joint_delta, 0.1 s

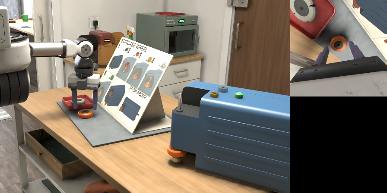R joints -92 90 92 104 90 88 -58, 625 319 52, 1 0 -100, 72 -69 0, 65. Torso joints 686. Camera 17 -795 519, 59 74 -32, 78 -62 2

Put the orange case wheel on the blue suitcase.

R499489515502515488498505
